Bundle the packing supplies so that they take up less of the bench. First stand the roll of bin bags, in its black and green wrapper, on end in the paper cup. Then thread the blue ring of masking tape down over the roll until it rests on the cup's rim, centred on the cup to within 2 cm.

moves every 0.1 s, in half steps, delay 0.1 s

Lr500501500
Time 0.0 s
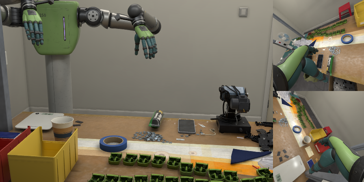C516 R392543601500600500545500411096t515488623i521606624m504606625r487607622l472604602e296506636 L505561629500600500455500589096t515512623i521394624m504394625r487393622l472396602e523535729

R494494506 L503506492502498498500t500494501i500506501m500506500r500506500l500504502
R483484513 L510516479504492496500t500490501i500510501m500511500r500511500l500508504
R468472524 L519530461506484494500t500488503i500507502m500505500r500507500l500505503
R455460537 L524546446511480493500t500498500i500501500m500501500r500501500l500497499
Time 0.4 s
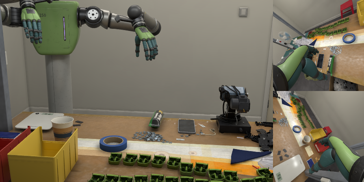C516 R388540604500600500545500411096t515488623i521606624m504606625r487607622l472604602e292504638 L508564624502600503450499586085t515503625i521403626m504402625r487403622l472402606e522541722

R449454542 L525560436513474491500t500499500m500501500r500502500l500499500
R446452544 L526570430515470489500t500484501i500508501m500506500r500502500l501503501
R455460535 L525574432517468487500t500501499i500500499m500502500l500502501
R468472524 L523576440517468485500t500496500i500502500m500502500l500502501
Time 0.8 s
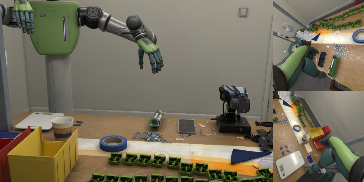C516 R378530613501600499545499411096t515488623i521606624m504606625r487607622l472604602e283501643 L513578610507599514433494574073t515494626i521407626m504405625r488404622l472402606e514555701

R483484515 L522582448517468485500t501485499i500508500m500505500
R494494506 L520582455517468485500t500504499i500499500m500499500
L517584463515466487500m500498500
L512586469515466487500
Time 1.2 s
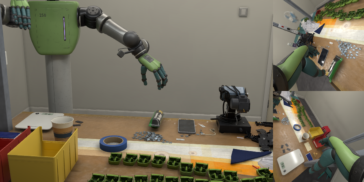C516 R375528615500600500545500411096t515488623i521606624m504606625r487607622l472604602e281500645 L517594601511595528417494555076t515496625i521406626m504405625r488404622l472403606e502561685

L512588477517466487500
L510590481517468487500t500502500
L507586487515470487500
L505578492513472487500
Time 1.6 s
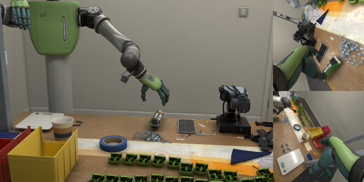C516 R375528615500600500545500411096t515488623i521606624m504606625r487607622l472604602e281500644 L519612596511590543406496532082t515502624i521405626m504405625r488404622l472404606e488563670

L502562496509478491500
L502544500506486494500
L502526502504492496500
L500512500
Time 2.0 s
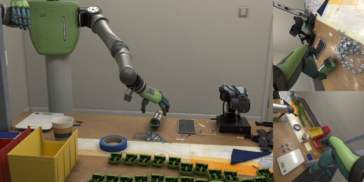C516 R375528615500600500545500411096t515488623i521606624m504606625r487607622l472604602e281500644 L520622596510587549402500521082t515502624i521405626m504405625r488404622l472404606e477561660

hold
hold
L502502502i500499500m500501500l500499500
L504510506t500495500i500503500m500505500r500505500l500503501
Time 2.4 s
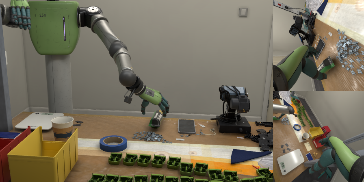C516 R375528615500600500545500411096t515488623i521606624m504606625r487607622l472604602e281500644 L520622596510587549402500521082t515502624i521404626m504405625r488404622l472403606e476561660

L503522512500498500500
L504536520t500495500i500503500m500505500r500505500l500505502
L506546525t500496500i500503500m500505500r500505500l500506501
L508546527t500496500i500503500m500505500r500505500
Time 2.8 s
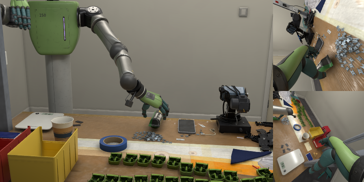C516 R375528615500600500545500411096t515488623i521606624m504606625r487607622l472604602e281500644 L521629599510587549402500520071t515496624i521408626m504412625r488411622l473412609e477565663

L506544525t500496500i500503500m500505500r500505500l500504500
L503534518t500496500i500503500m500505500r500505500l500504500
L503524514t500496500i500503500m500505500r500505500l500504500
L501512508t500496500i500503500m500505500r500505500l500504500
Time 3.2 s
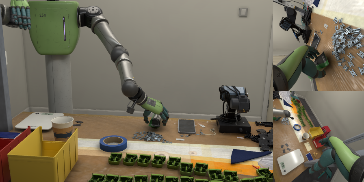C516 R375528615500600500545500411096t515488623i521606624m504606625r487607622l472604602e281500644 L522637604510587549402500520061t515491624i521412626m504418625r488417622l473418610e478569666

Lt500496500i500504500m500505500r500505500l500503500
Lt500496500m500505500r500505500l500503500
Lt500496500i500504500m500505500r500505500l500503500
Lt500496500i500504500m500505500r500505500l500503500
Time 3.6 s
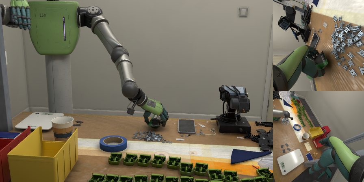C516 R375528615500600500545500411096t515488623i521606624m504606625r487607622l472604602e281500644 L522637604510587549402500520052t515487625i521416626m504424626r488424622l473422609e478569666

Lt500501500i500504500m500500499r500505500l500503500
Li500504500m500499500r500505500l500504500
Li500505500r500505500
Li500505500r500499500l500504500
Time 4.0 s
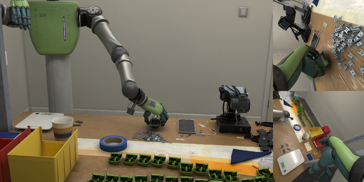C516 R375528615500600500545500411096t515488623i521606624m504606625r487607622l472604602e281500644 L522637604510587549402500520051t515489625i521422626m504423626r488429622l473427609e478569666

Li500506500r500499500l500504500
Li500506500l500504500
Li500506500l500505500
Lt500490499i500504499m500503499r500502500l500499500
